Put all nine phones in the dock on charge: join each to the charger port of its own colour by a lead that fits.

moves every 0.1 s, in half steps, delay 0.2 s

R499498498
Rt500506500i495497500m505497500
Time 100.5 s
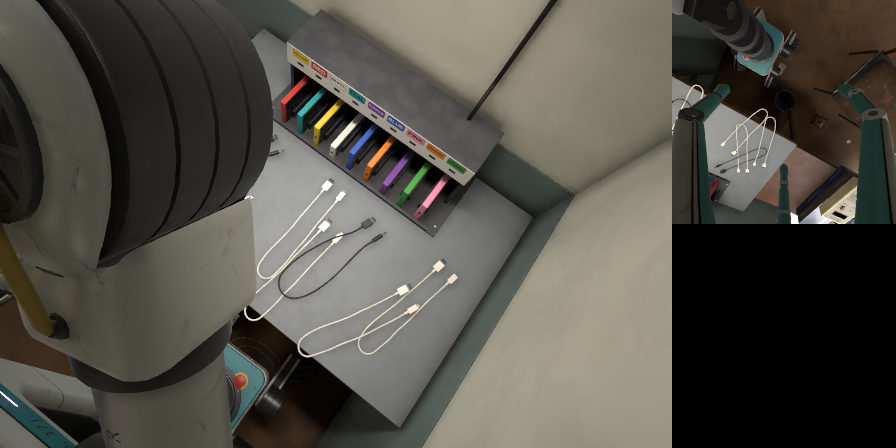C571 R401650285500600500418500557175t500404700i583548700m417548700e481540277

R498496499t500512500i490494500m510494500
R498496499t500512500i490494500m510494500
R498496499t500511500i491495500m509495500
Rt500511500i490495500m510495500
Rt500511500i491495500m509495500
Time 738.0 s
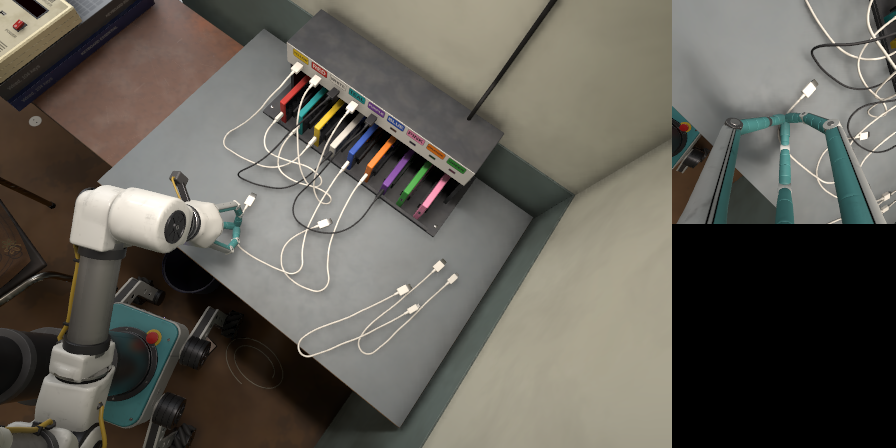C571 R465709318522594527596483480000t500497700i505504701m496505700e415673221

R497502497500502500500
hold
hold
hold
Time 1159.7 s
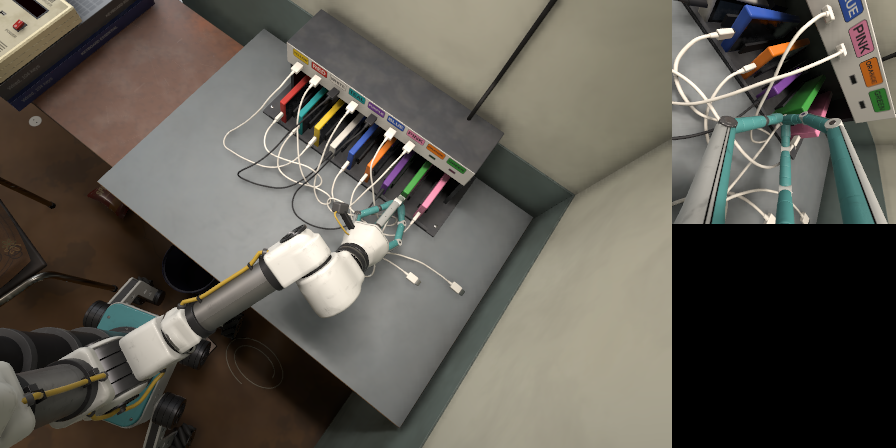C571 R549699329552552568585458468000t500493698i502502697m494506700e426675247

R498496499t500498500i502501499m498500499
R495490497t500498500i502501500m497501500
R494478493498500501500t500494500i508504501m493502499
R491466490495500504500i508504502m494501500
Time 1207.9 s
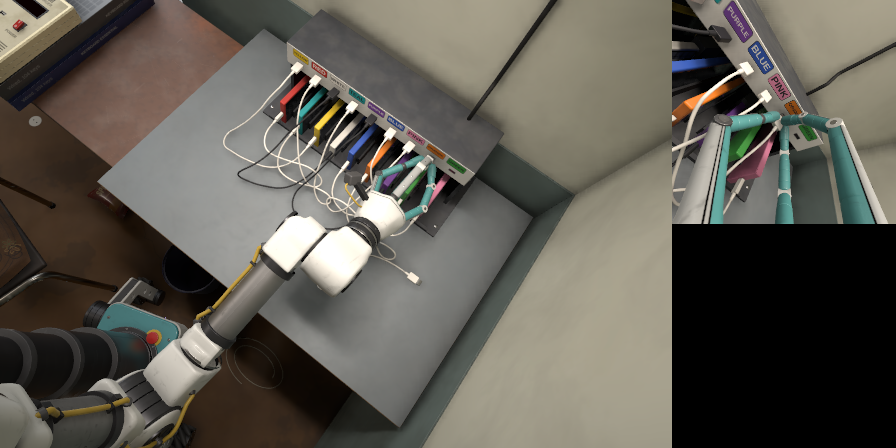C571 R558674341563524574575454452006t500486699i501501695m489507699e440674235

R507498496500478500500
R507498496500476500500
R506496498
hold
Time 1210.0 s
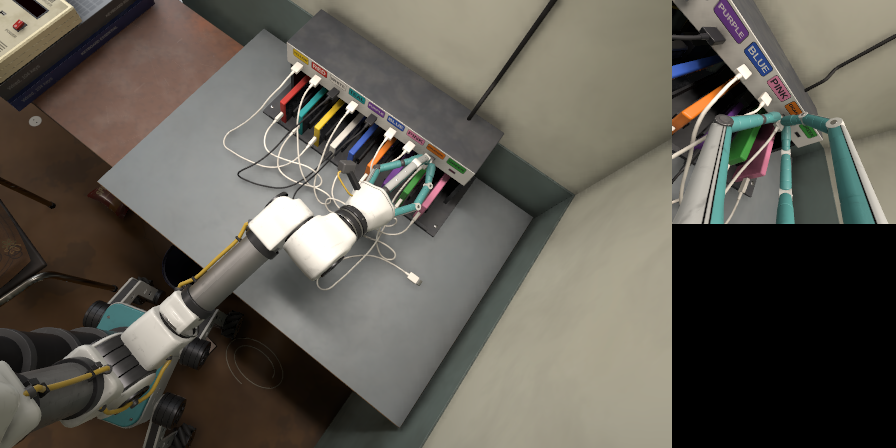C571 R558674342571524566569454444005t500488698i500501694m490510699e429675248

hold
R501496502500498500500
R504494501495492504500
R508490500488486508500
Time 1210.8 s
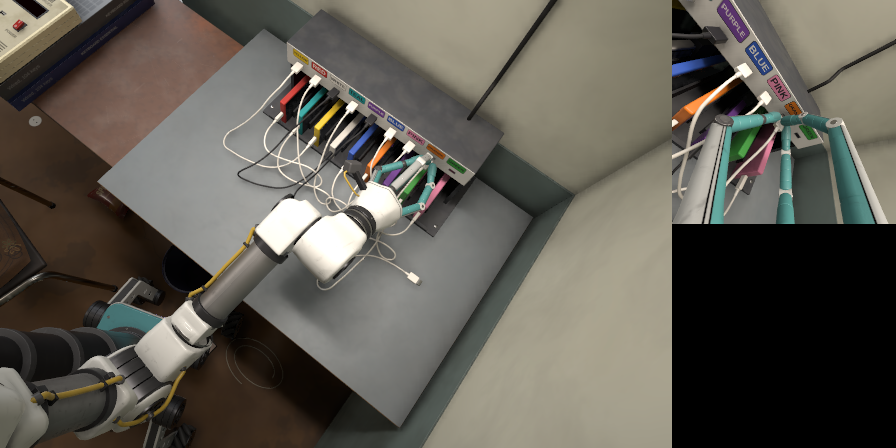C571 R558674342564533570575454453004t500488698i500500694m491510699e439674241

R501496502497496503500
hold
hold
hold
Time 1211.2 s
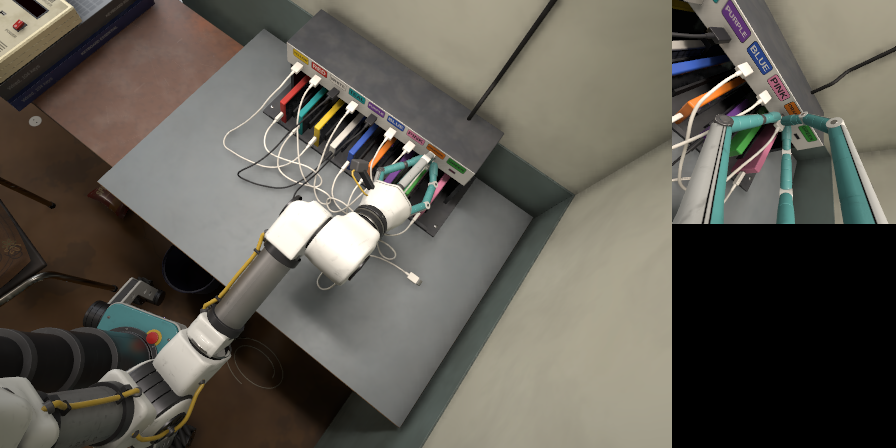C571 R558674342560537571578455457004t500488698i501501694m491510699e444673238

R498498501
R498498499i500500501m510489496
R495496497498500501500
R494496495t500508498m509489496
R494494495495500504500t500507498
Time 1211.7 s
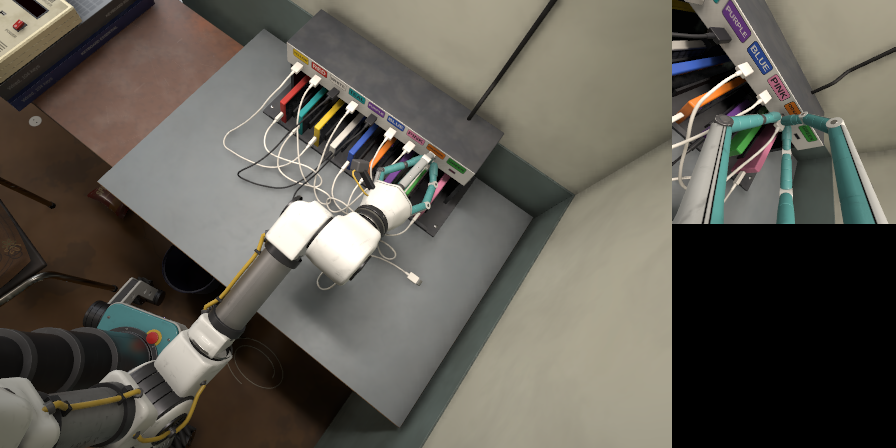C571 R558674341560537571578455457005t500488698i501501695m491510699e444673238

R494492493492500507500
R491490492490500507500t500504499i504502501m504492498
R488490489486500510500m503492498
R487492483484500511500t500504499i505503502
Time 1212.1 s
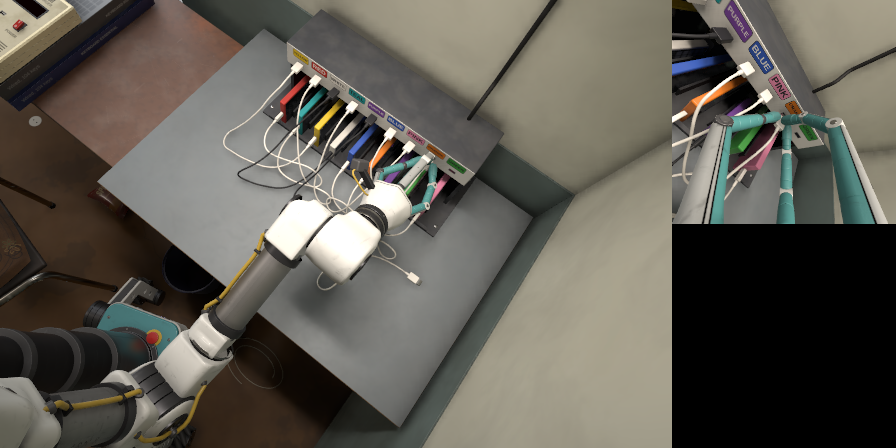C571 R558674341559540570579456458005t500487699i501501696m492510699e445673238

R486492481483500513500i504502502m502493499
R487496485486500510500
Rm503494499
Rt500504499m504494498
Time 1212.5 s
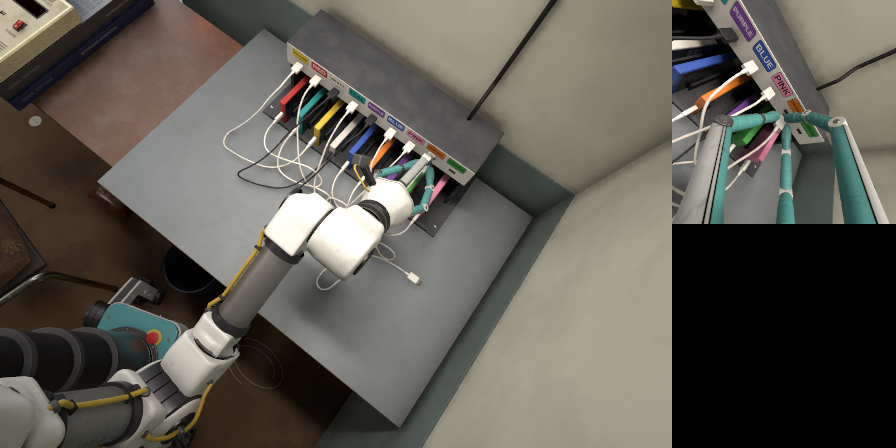C571 R556673338556550566582458462010t500487699i507504698m490509699e449672238

R497496497
hold
hold
R495496489500508500500
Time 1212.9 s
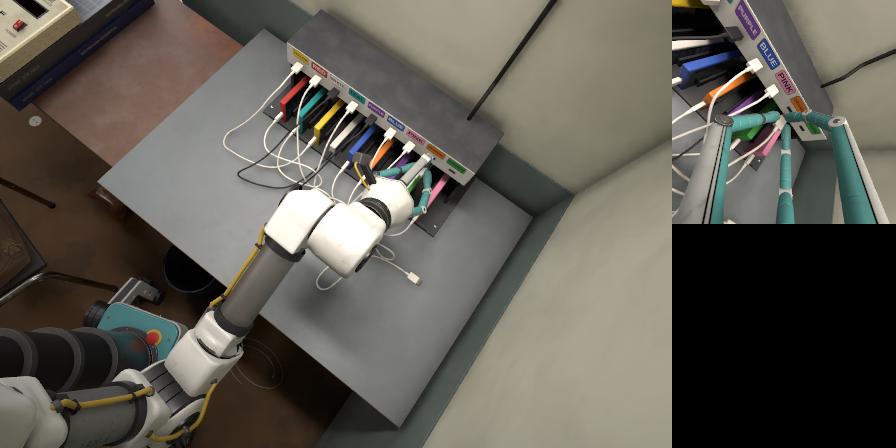C571 R555673338555553565583458463011t500486699i508504698m490509700e450672238

R491496478500516500500
R487498469502526499500
R487498462502532501500
R488498460502536501500
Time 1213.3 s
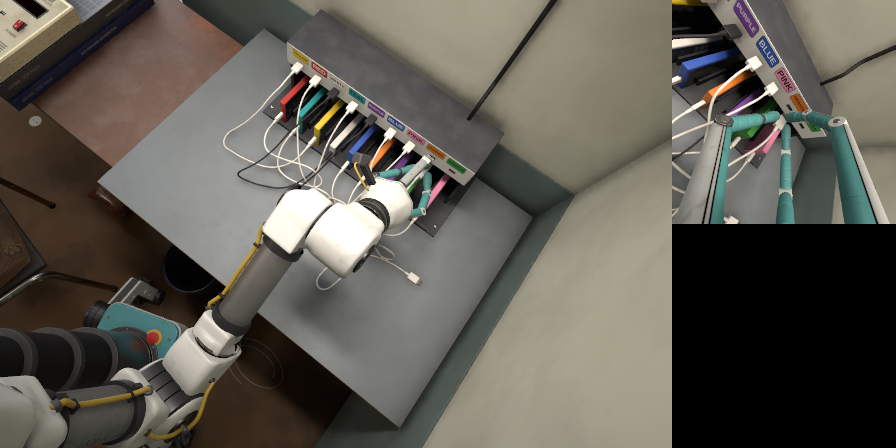C571 R555673336558553562581458459011t500486699i508504698m490509700e446673240

R491500457501538502500m505495498
R495502462500538500500
R497504468500534500500
R500504473500532500500
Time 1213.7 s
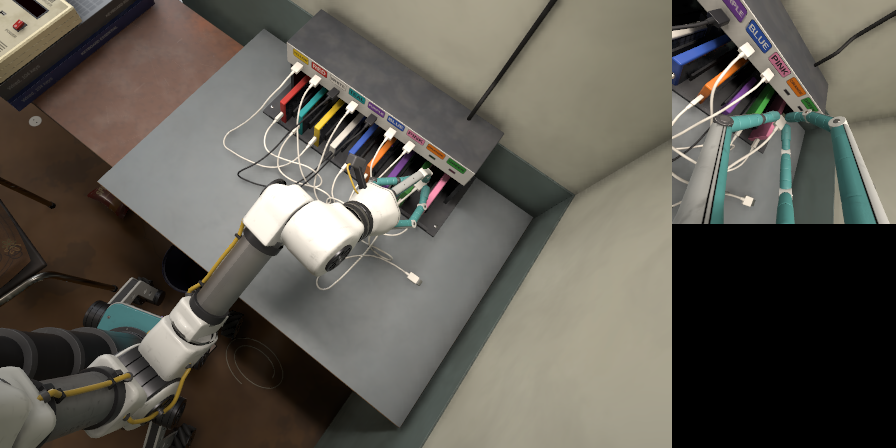C571 R554674329567553552574460446011t500486699i508504698m490509700e437674245

R503504474500530500500
R505504476500530500500
R506504477499528498500
R506506477499528498500
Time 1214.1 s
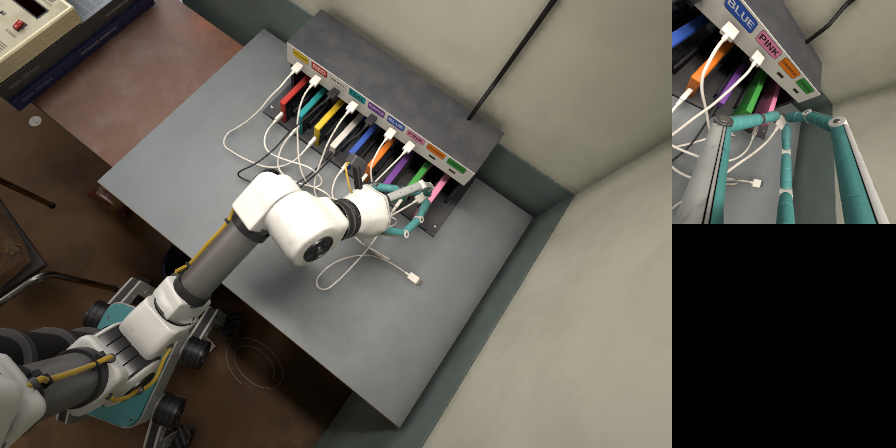C571 R555675323576553538562460432011t500486699i508504698m491510699e428674255

R508506477499530498500
R510508478500530500500
R513508480500530500500e493490540
R513510480500528500500
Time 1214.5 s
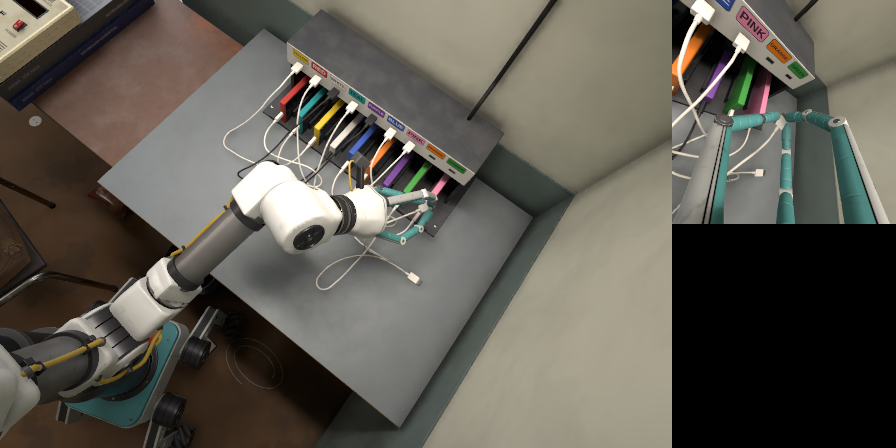C571 R557676319581553525550460423011t500486699i508504698m491510699e424672262

R515510479500530500500
R517510478500528500500
R515510481499528498500
R517510480499528498500
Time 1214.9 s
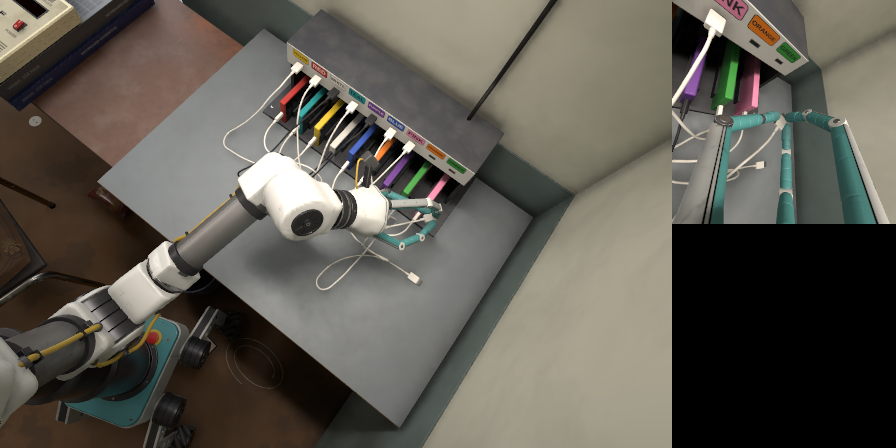C571 R559678315584553514539460417011t500486699i508504698m491510699e423671267

R519512478499530498500
R524516474500536500500
R528524469500542500500
R534528465500542500500
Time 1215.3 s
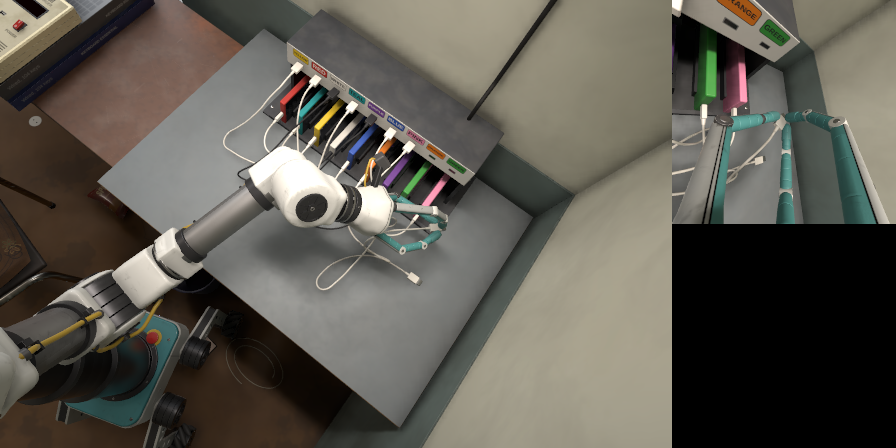C571 R563680311585552500525459412011t500486699i508504698m491510699e424669272

R537532464500538500500
R537534462500534500500
R535536463502534499500
R534536465501532498500
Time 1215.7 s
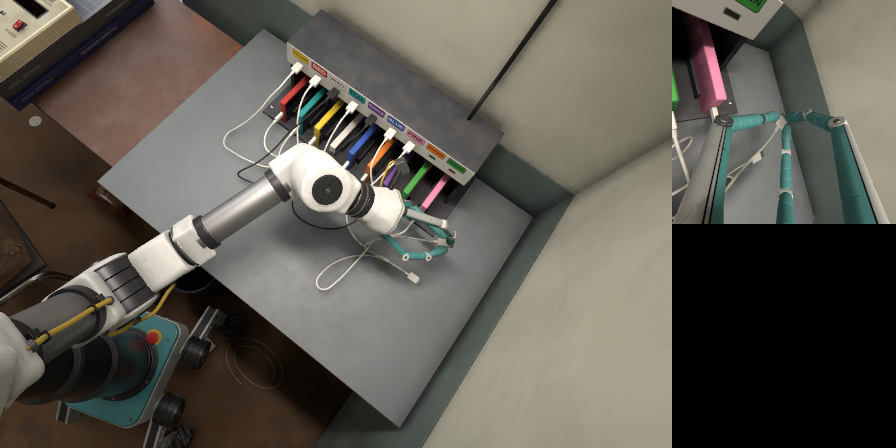C571 R568686304582553480503460409011t500486699i508504698m491510699e431666279

R532538468500532500500
R531538470500532500500
R528540473500532500500
R524540476500532500500
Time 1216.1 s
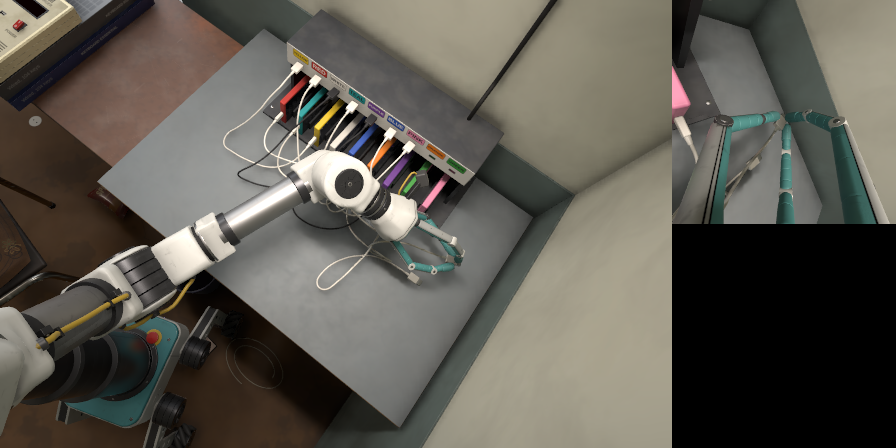C571 R573691298578553467489460409011t500486699i508504698m491510699e437665281

R519540480500528500500
R516540485500522500500
R511540488500516500500
R508538491502512499500
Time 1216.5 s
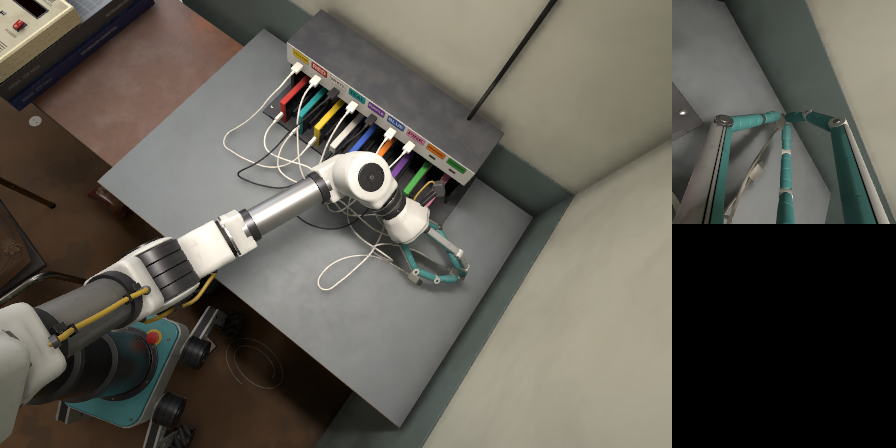C571 R578699293571553453472460413011t500486699i508504698m491510699e448661284

R506534492502508499500
R503526495500506500500
R501520496
R498512499
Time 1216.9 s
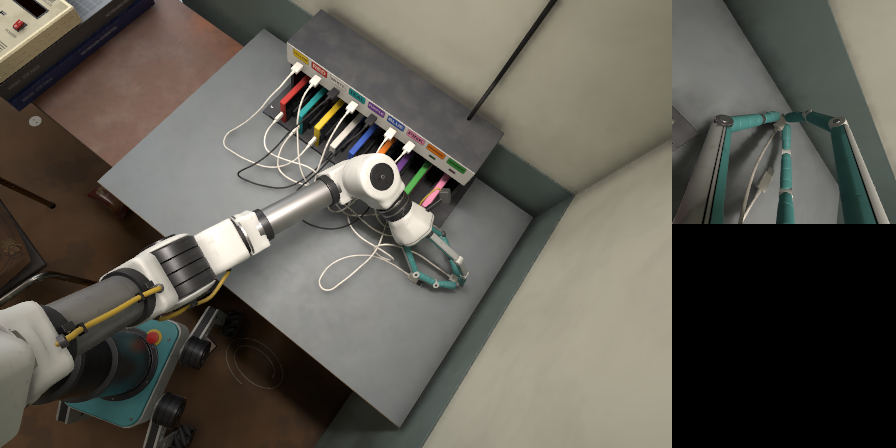C571 R579705292568553448466460415011t500486699i508504698m491510699e452660284

R496510499t500503499m503495499
Rt500501500m501498500
R498500499t500499500m499500500
Ri501501500m499501500
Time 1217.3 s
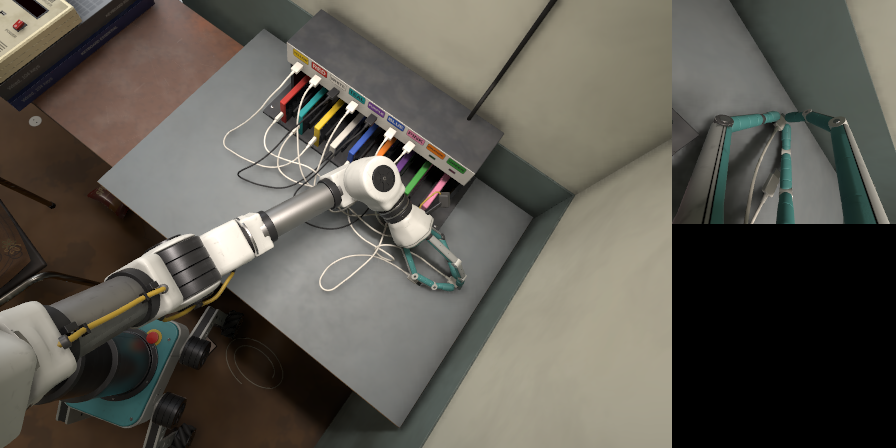C571 R579708291567552447465460416011t500486699i508504698m491510700e453659284

Rt500498500i502501500m498501499
Rt500497500i503502500
Rt500493500i506504500m495502499
Rt500492501i506504501m495500500
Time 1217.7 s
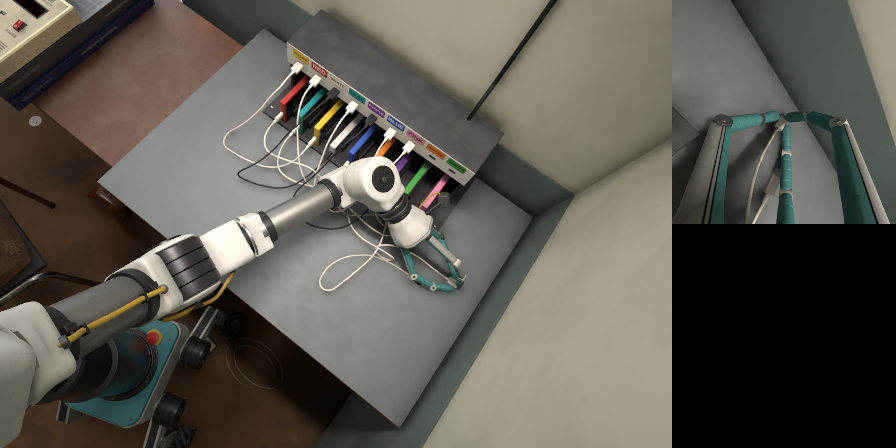C571 R579708291567552447465460416014t500486699i509505698m489512700e454659284

Rt500492501i505503501m496499500
Rt500492501i503502501
Rm498498501
Rt500493502m498498501
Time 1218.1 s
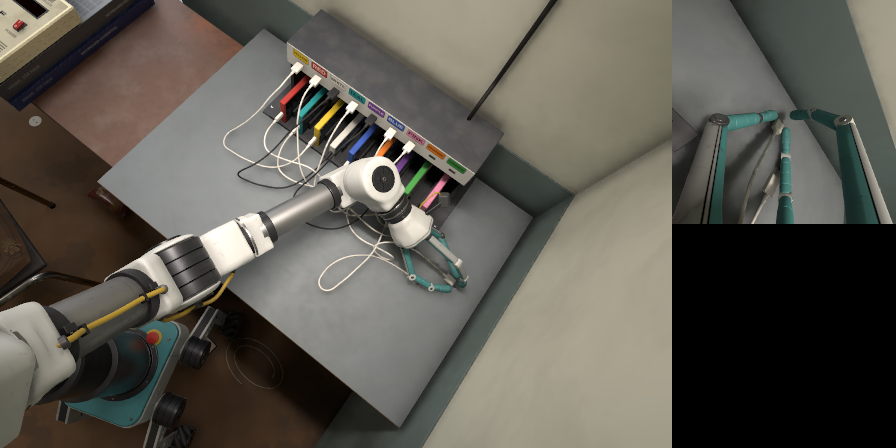C571 R579708291567552447465460416024t500482699i515509699m485512699e454659284

Rt500497501i499499500m500497500
R498498501t500503500i493496498m506495498
R498496501t500507498i490494496m510493496
R498486499t500507498i492495497m508495497
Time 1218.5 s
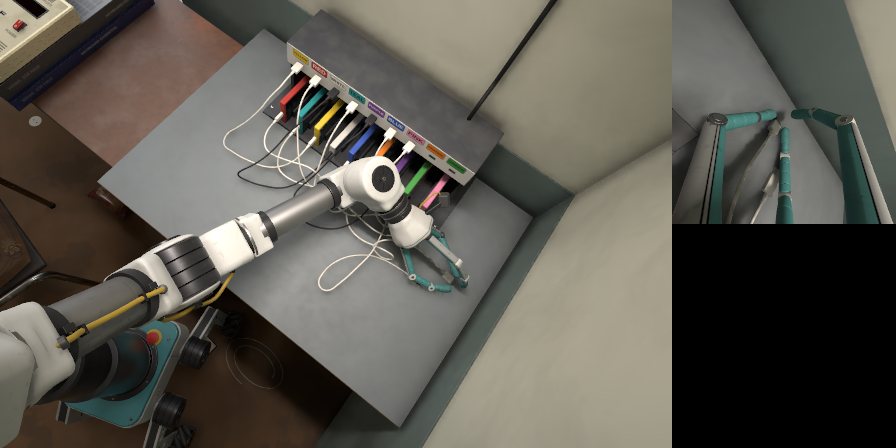C571 R579708291567552447465460416025t500480699i516509699m485510699e454659284

R498476499t500497501i507504502m493503502
R492472502499498504500m490505503
R487470506499498511500t500498502i505503503m495503503
R481468514499496519500t500502500i496498500m504498500
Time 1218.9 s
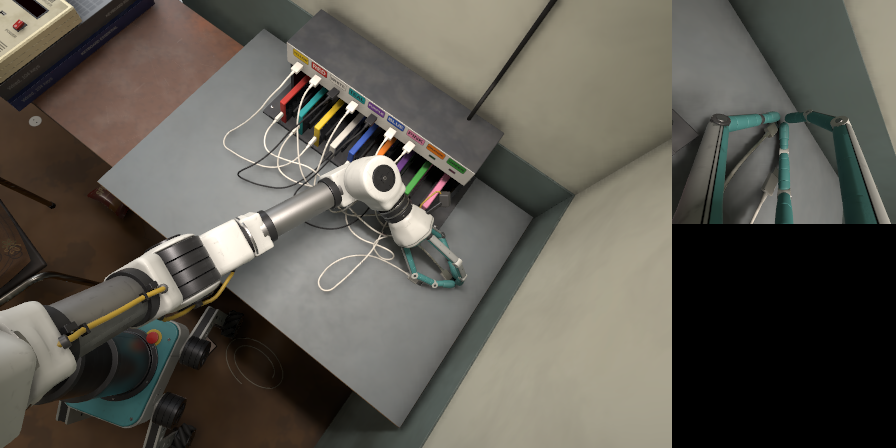C571 R579706291567553447465460416017t500483698i512507698m488507698e453659285

R475464520498496528500t500506498i490494497m511494497
R469462524497496532500t500501500i499499500m501499500
R467464529497494532500i504502501m496502501
R468470526496496530500
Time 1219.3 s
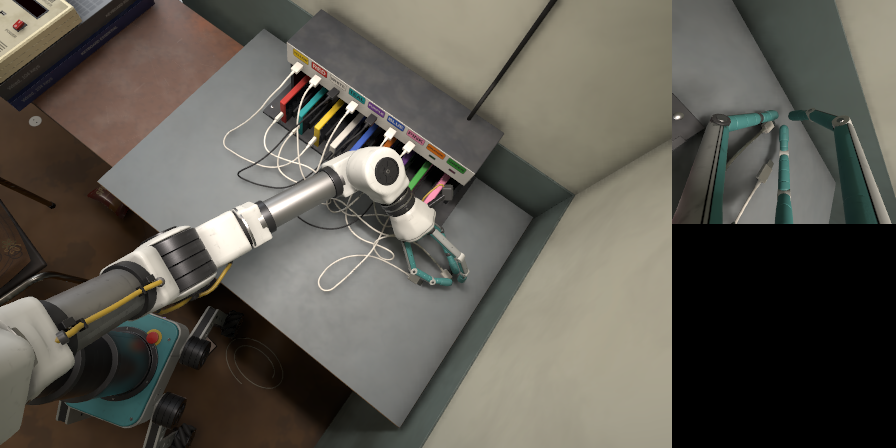C571 R577703293563558448470456415014t500484698i511506698m489506698e452658288

R473476521497496526500
R481482514
R486488508499498511500
hold
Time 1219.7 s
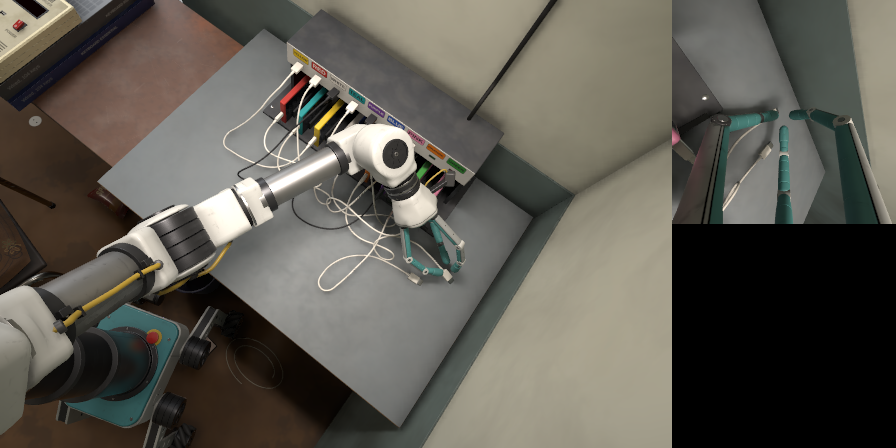C571 R572699298554567449480451415019t500484699i514508699m486508699e452653294

R494494502
hold
hold
hold
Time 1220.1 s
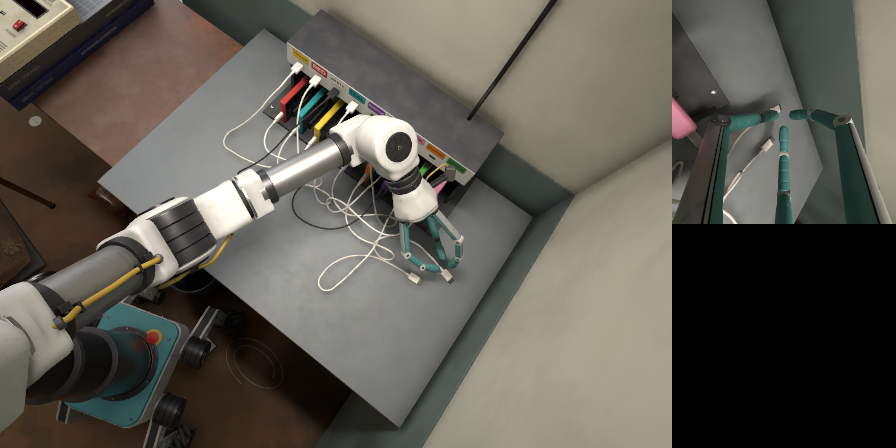C571 R570698299551569449483450415020t500484699i514508699m486508699e452652296

R495496504500502500500
R492496509500506500500
R486496517500508500500
R483496520500512500500
R483496522500510500500
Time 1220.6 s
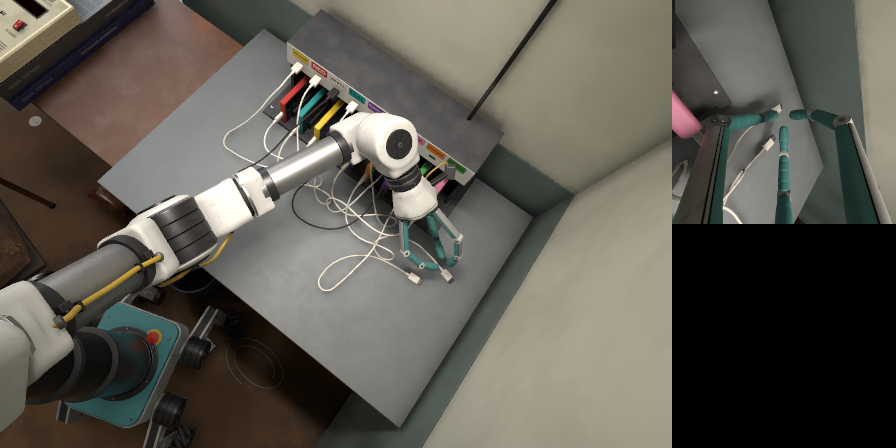C571 R569698300549569448481450416020t500484699i514508699m486508699e453651297

R485496521500510500500
R487496520t500496501
R489496520500504500500
Rt500492501
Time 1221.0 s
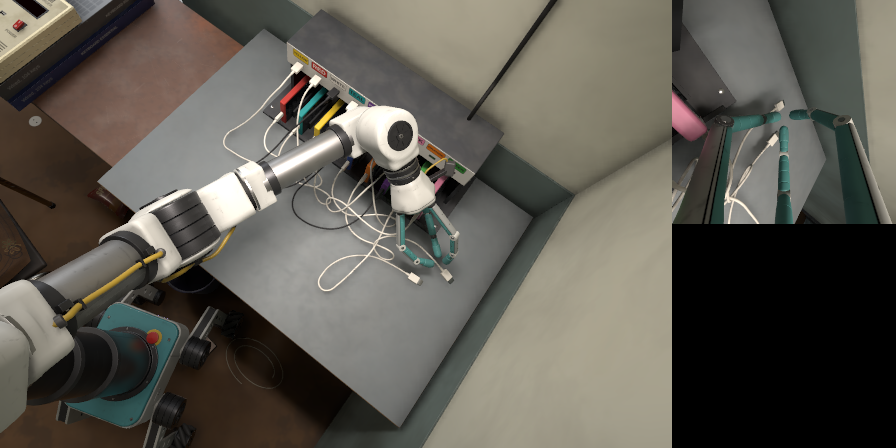C571 R568698301546570445477450417016t500489699i514508699m486508699e454649299

R491496517498502501500t500491501
Rt500490501
Rt500489501
Rt500488501
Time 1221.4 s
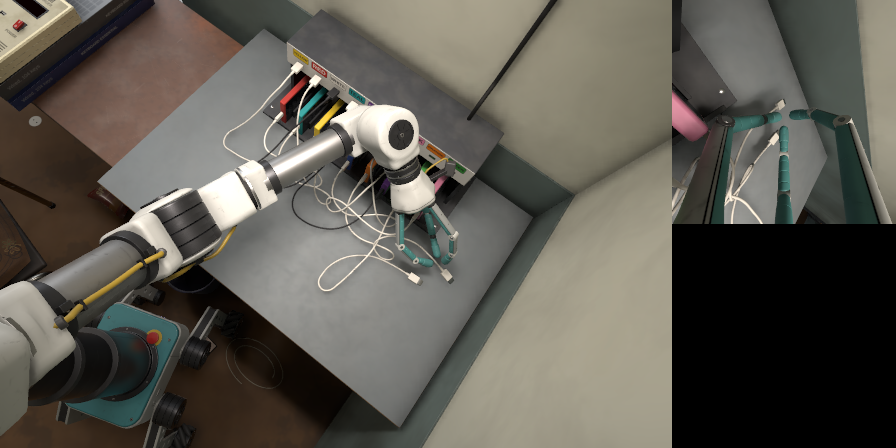C571 R567698301545570445476450417016t500488699i514508699m486508699e454648299

Rt500488501
Rt500488501
Rt500488501
Rt500488501
Rt500487501
hold
R494494514
R493494506t500488501
R493494506498496499500
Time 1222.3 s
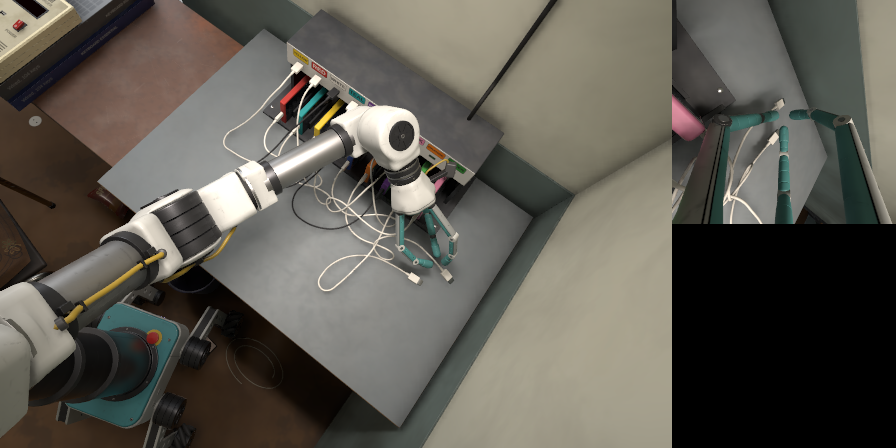C571 R567698301545570445476450417019t500484699i514508699m486508699e454649299

R491494511498490499500t500491501
R488494516496482499500
R485496519496476499500t500495501
R487496520498474499500t500496500
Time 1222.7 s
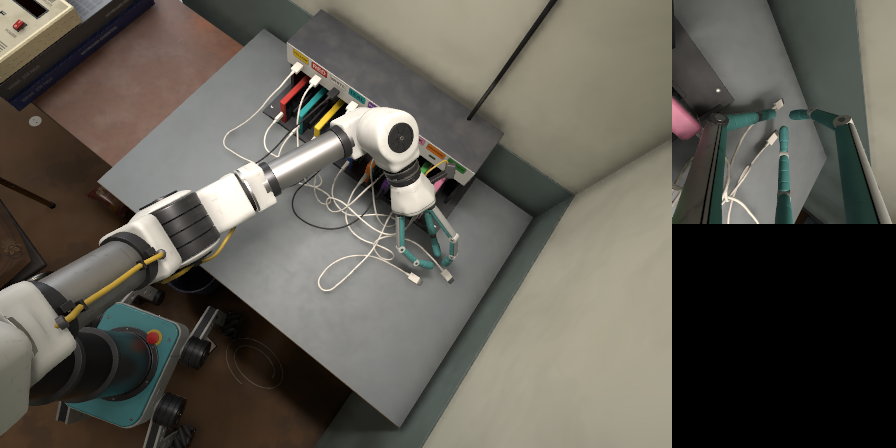C571 R567698300547570446478450416023t500479700i514508699m486508699e453650298

R492496515498478499500t500498500
R496496507498484499500t500500499
R497496503t500502500
Rt500505499
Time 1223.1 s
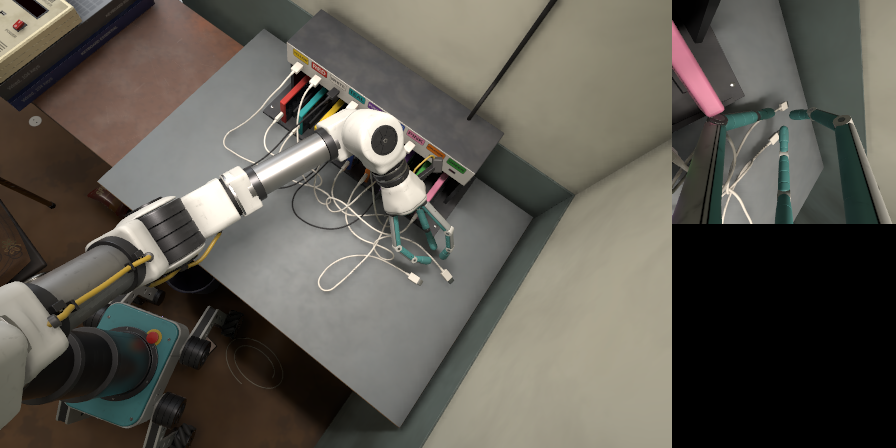C571 R566698303554569452489449415024t500477700i514508699m486508699e447653296

R498498499500498500500t500506500
hold
Rt500502500
R498496499
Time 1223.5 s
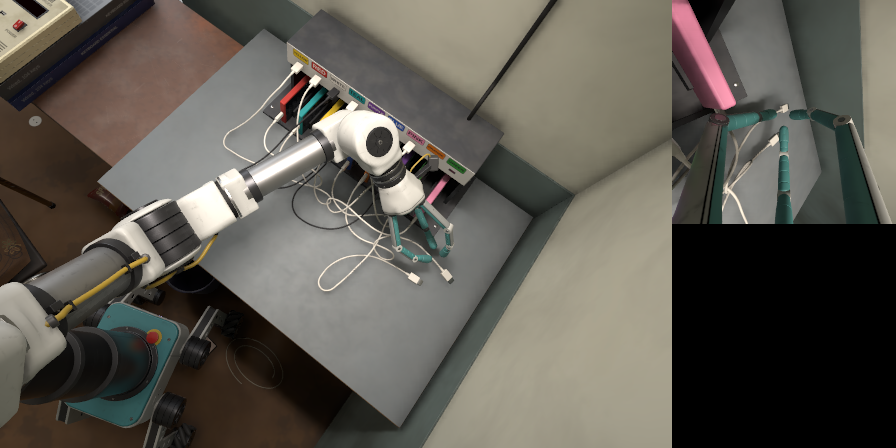C571 R566698304556569453492448415021t500482700i514508699m486508699e446654296

hold
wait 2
R500498487t500501500m501500500
R503500476t500505498i494497498m506497498
R512504471500504500500t500502500i499499500m502499500
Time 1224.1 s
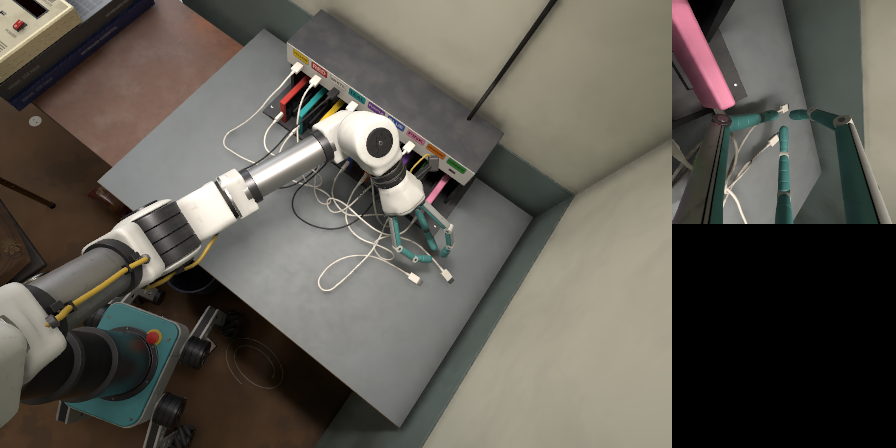C571 R566698304556569453492449415020t500484700i514508699m486508699e446654296

R524506474500506500500t500502500i498499500m502499500
R535512477500510500500t500505499i495497498m505497498
R540518480502512499500t500501500i499500500m501499500
R539526482502512499500t500498501i501501501m498501501
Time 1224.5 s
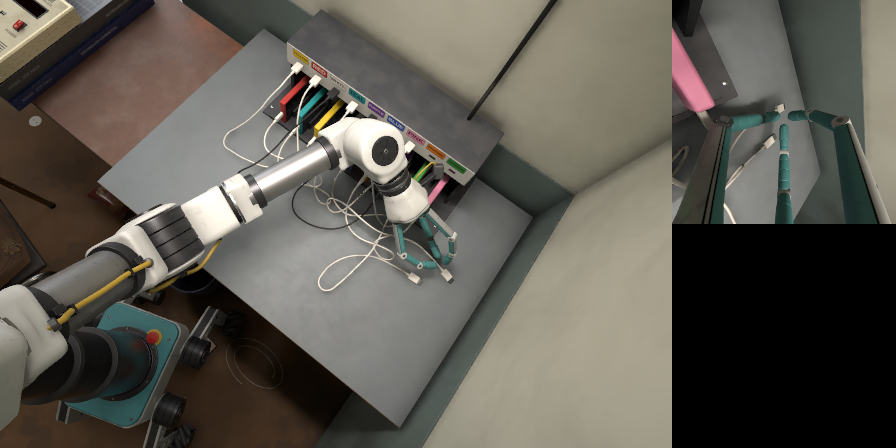C571 R569699300555569452491448415013t500487699i512507699m489506699e447654294

R533532484502512499500
R522532489502510499500
R511526495502508499500
R503520497
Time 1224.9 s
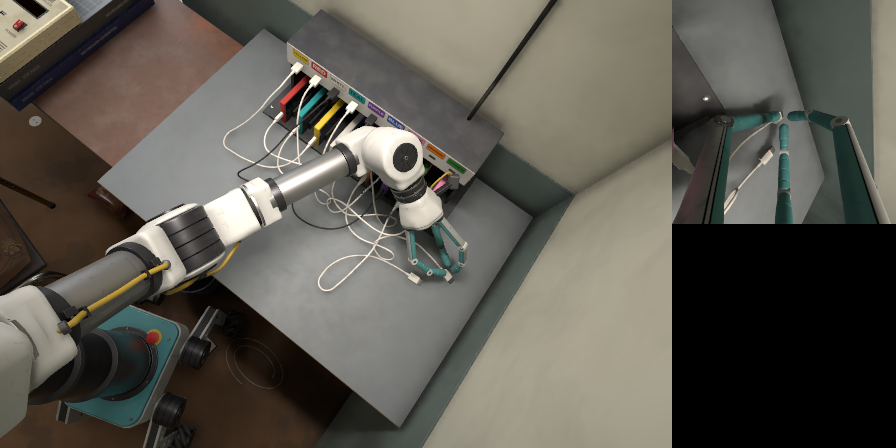C571 R575704297551569449485449415013t500486700i511507699m489506699e456652294

R499516498
hold
hold
hold
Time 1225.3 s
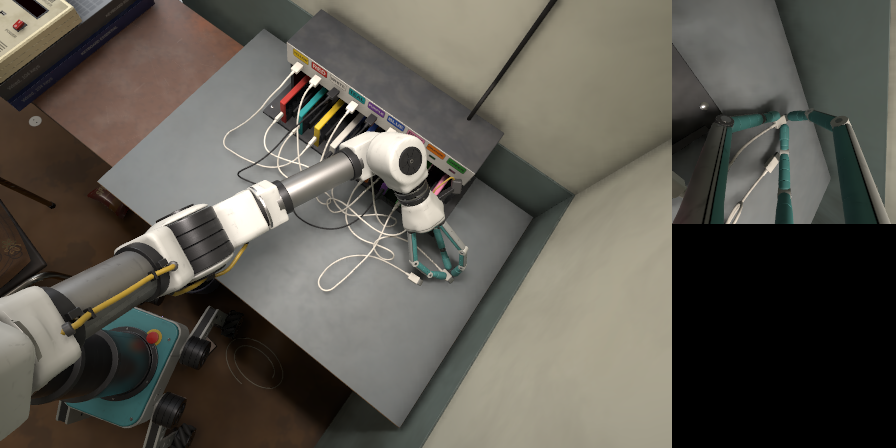C571 R576707297550569448482449416013t500486700i511507699m490508699e459651293

Rm497498501
Rm496498501
hold
Rm495497502
Rm494497502
hold
Rt500499500i501501501m492497502
R497502497502500499500t500498500i503501501m490498502
R496500495506502498500t500498500i502501500m490498501
R493502492507502496500m489498501
R493502490507504496500
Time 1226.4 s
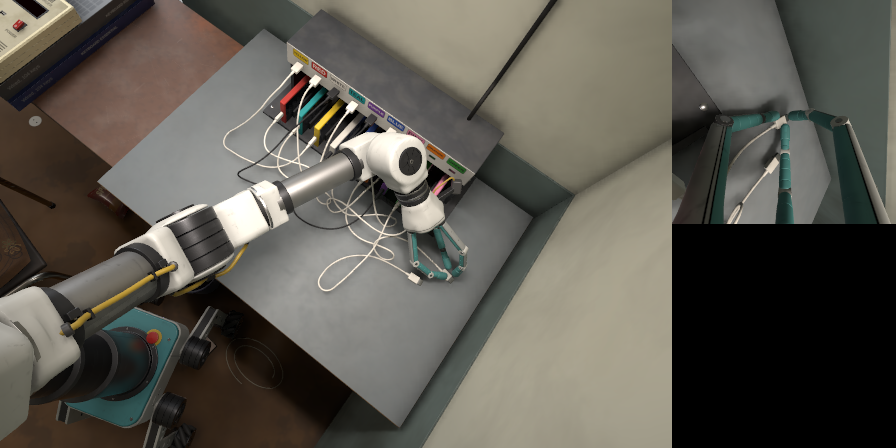C571 R576707297550569448482450416015t500485700i512507700m490508699e459651293

R489502491508504491500m488499502
R489504491511504486500
R490506495509504483500m489498503
R491504497508504477500m498500501
